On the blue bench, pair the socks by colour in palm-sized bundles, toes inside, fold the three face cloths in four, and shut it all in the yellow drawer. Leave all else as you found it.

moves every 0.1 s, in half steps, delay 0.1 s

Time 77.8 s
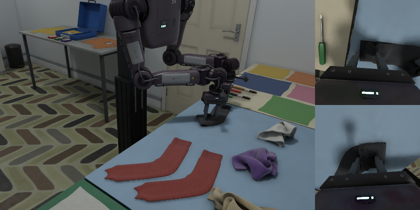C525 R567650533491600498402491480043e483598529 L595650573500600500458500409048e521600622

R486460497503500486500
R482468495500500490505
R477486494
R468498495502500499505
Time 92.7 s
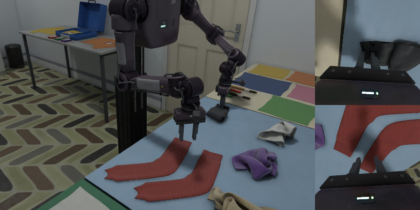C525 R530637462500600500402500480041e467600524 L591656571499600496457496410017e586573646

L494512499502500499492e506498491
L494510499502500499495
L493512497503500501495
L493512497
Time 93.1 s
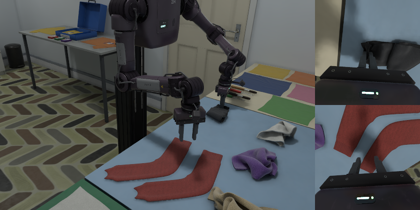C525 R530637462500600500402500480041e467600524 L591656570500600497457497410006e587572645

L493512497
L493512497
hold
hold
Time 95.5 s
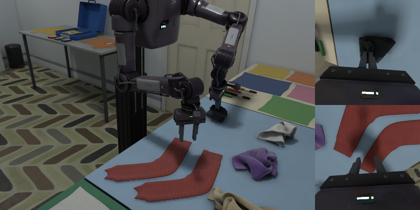C525 R530637462500600500402500480041e467600524 L579645547515595527446531422005e598545588

L493520486514508493500e454502437
L493522490513508494500e457508447
L495512493507504495500e474506472
L497504499
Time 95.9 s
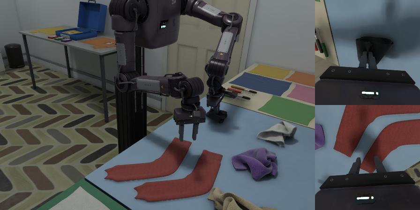C525 R530637462500600500402500480041e467600524 L578649544522591536444542428005e588545574

hold
hold
hold
hold
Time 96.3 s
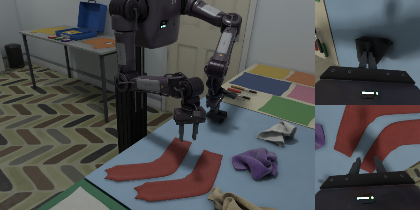C525 R530637462500600500402500480041e467600524 L578649544522591536444542428005e587545573

hold
L499500503500500500510
L499500503500500500506e497494495
Le495494493
hold
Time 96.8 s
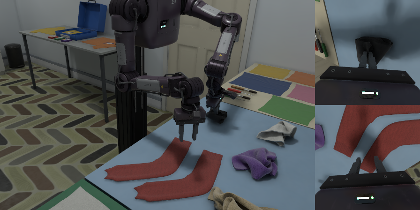C525 R530637462500600500402500480041e467600524 L578649544522591536444542428005e587544573

hold
hold
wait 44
L498500501500500500511
Le495494493
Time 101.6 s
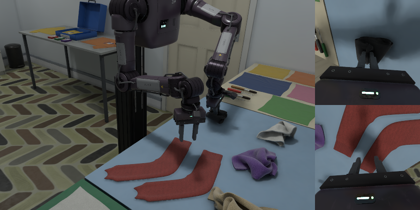C525 R530637462500600500402500480041e467600524 L578649544522591536444542428011e587544572

L493498490498500501515
L481496469
L477486460498500501519
L486470466494500502500e491476484
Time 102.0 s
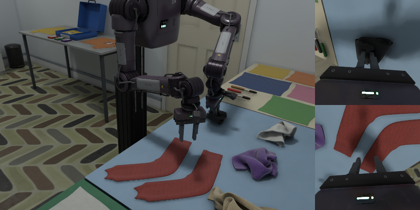C525 R530637462500600500402500480041e467600524 L576649540522591536444541428021e584544570

L502456474491500504504e510450493
L512446479490500507500e517440500
L520446484488500508503e526446516
L528456484485500510500
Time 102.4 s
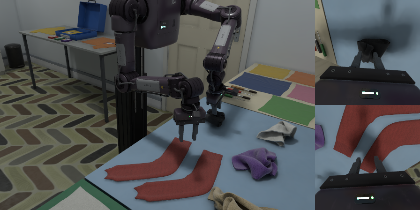C525 R530637462500600500402500480041e467601524 L575640533519593531443536426034e585534568

L540466484482500512503
L553472485479500512500
L548478489484500509500
L522490497493500505500
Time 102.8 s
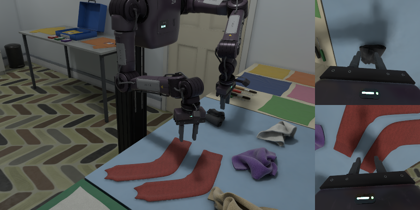C525 R530637462500600500402500480041e467600524 L584632529511598518440521422040e594527578

L504496499
hold
hold
hold
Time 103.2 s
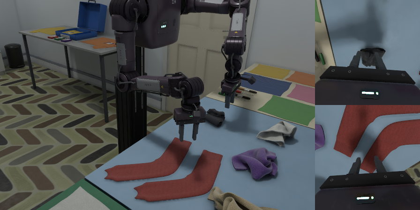C525 R530637462500600500402500480041e467600524 L587631528509598515440517422040e596526580

L496500501498500501500
L487500495496500505500
L478498486494500509500
L470498477494500512500
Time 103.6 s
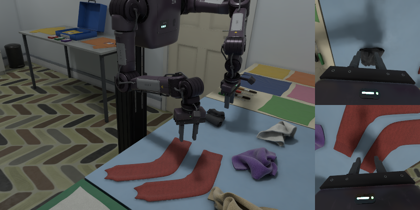C525 R530637462500600500402500480041e467600524 L586631527508599513440515422040e596526580

L462498470490500514500e499520503
L456496465488500518500e502532506
L452490458486500522500e501532504
L448486453483498524500e501532504
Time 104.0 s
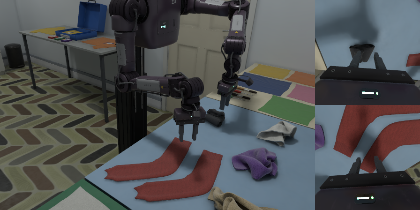C525 R530637462500600500402500480041e467600524 L578630520496600507439503421040e596531581

L448480449480498528500e501536509
L449474443479496529500e500540510
L454468440477494530500e498544511
L463462438474494533500e499548516
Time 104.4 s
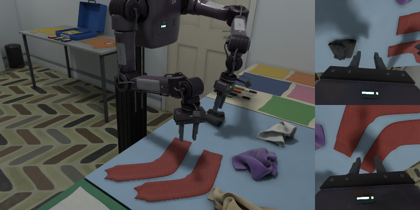C525 R530637462500600500402500480041e467600524 L567626508476597492442479421040e597538583

L474456438472490534500e498548521
L484450438471488535500e495550521
L501450441469486533500e491552523
L512484443464496508500e484556516
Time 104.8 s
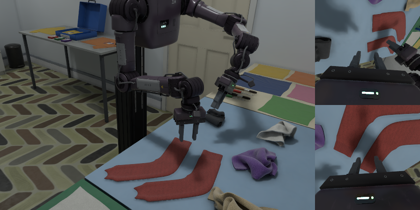C525 R530637462500600500402500480041e467600524 L561617493454584471456450425040e596549587

L513530445459508472500e476560507
L513554448461514454500e466562504
L517558454468512447500e462562504
L525558469476508441500e460560508
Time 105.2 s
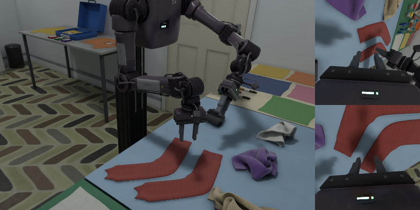C525 R531637462500600500402500480041e467600524 L564620481462577449447437443040e591562590

L532554483485506443500e458560509
L551540489494492448500e460552508
L571526495501472456500e461542507
L580518511510462462500e462536504
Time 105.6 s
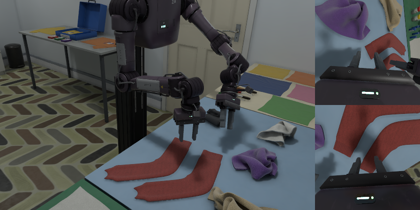C525 R530637462500600500402500480041e467600524 L573632475494581441424458451040e582574593

L577520534517458469500e463534506
L567522556523456474500e464532508
L558526577531458478500e464530508
L542528593536460485500e464526508
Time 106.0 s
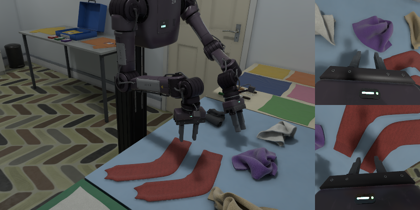C525 R530637462500600500402500480041e467600524 L590637482530585456436483425040e574582595

L527520593537464494500e465524505
L525488568528476502500e467518498
L531462544517488510500e471514496
L532458539511494516500e474510494
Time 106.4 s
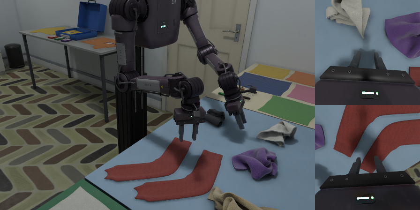C525 R530637462500600500402500480041e467600524 L598640500540590487456507410040e566588597

L529466543511496519500e475510495
L523474547511496519500
L518484551509496520500
L514488549506498520500
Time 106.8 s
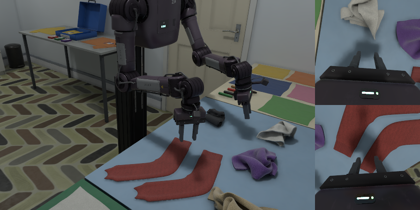C525 R530637462500600500402500480041e467600524 L604633509527596496459508409040e560591596

L510494549505498521500
L505494545504500519500e487506502
L501498540502500518500e492504503
L499498534500500514500
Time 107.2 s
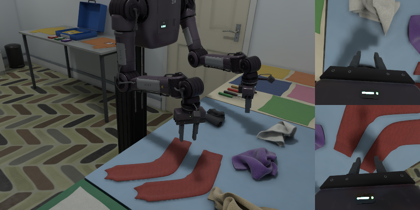C525 R530637462500600500402500480041e467600524 L607632519511599500458504409040e555593597

L499500527501500512500
L499500520501500509500
L499498513
L498498508499500503500
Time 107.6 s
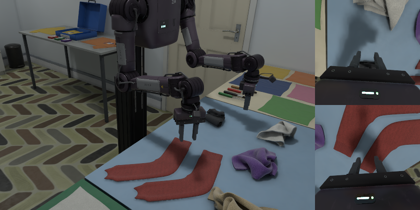C525 R530637462500600500402500480041e467600524 L607632525501600500458500409040e553594597

hold
hold
hold
B500498500
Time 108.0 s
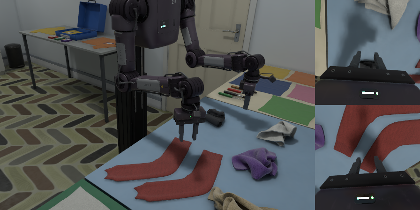C525 R530637462500600500402500480041e467600524 L607632526500600500458500409040e552594597

B500492500
B500483500
B500474500
B500466500
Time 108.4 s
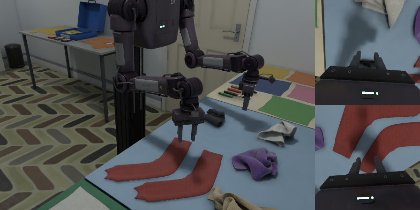C525 R528636459500600500402500480041e465600521 L604632523499600499458499409040e550594594

B500458500
B500451500
B500447501
B500443501
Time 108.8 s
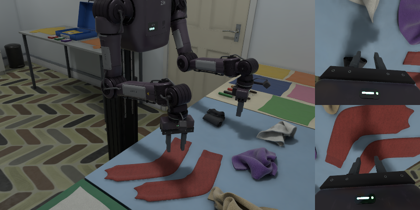C525 R516637443500600500402500480041e454600507 L592632507500600500458500409040e539594580

B500441500
B500440500
B500441500
B500442500
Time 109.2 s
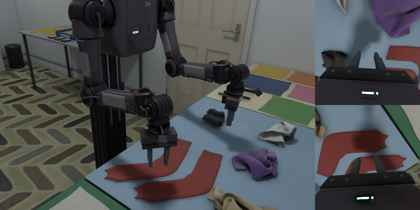C525 R500637421500600500402500480041e438600486 L576632486500600500458500409040e523594559

B500446500
B500451501
B500457501
B500464500
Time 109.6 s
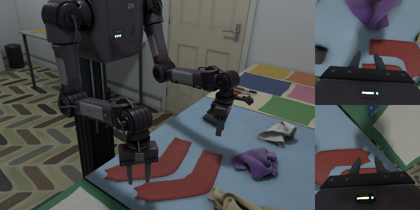C525 R485637402500600500402500480041e423600466 L561632467500600500459500409040e509594540

B500472500
B500481500
B500490500
hold
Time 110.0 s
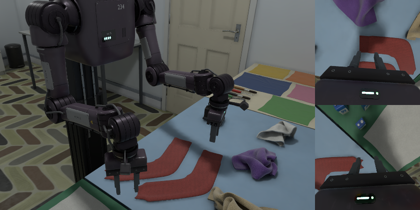C525 R479637394500600500402500480041e416600456 L555632458500600500458500409040e501594530

hold
hold
hold
hold
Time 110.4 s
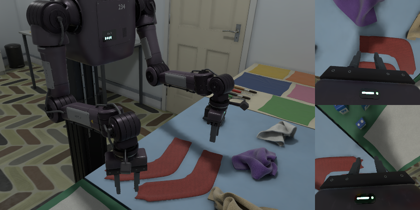C525 R479637394500600500402500480041e415600456 L555632459500600500459500409040e500594529

hold
hold
hold
R521498534500500500497 L501520504
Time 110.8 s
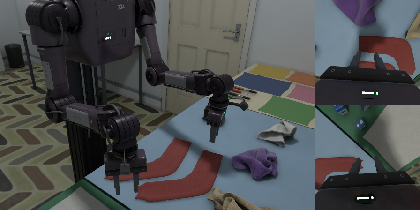C525 R479637394500600500402500480041e415600456 L555632458500600500458500409040e500594529

R540500562 L499542506500500500497
R543502567 L500546507
R538502559 L502538506
R531502549 L501530504
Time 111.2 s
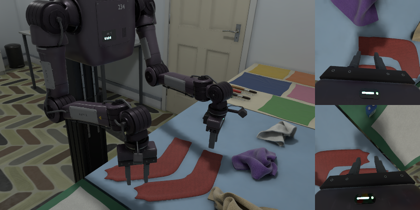C525 R487637406500600500402500480040e414600456 L555640459500600500459500409038e499594530

R524504539 L499524503
R516508528 L498516504
R510512518 L499510503
R504528509
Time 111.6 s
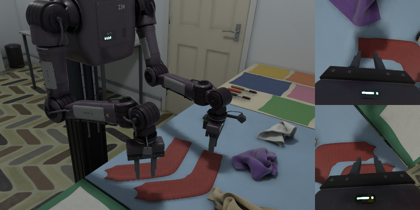C525 R492639413500600500402500480038e414600457 L555645459500600500459500409037e499595530

R499542503500500500497 L498500501
R498530501
hold
hold
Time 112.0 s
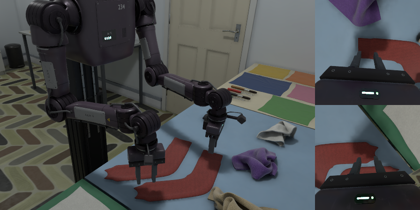C525 R492646414500600500402500480038e414601459 L555646459500600500458500409037e499595530

R498498501
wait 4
R498498501
hold
hold
R498530501 L498530504
R501558502 L498558504
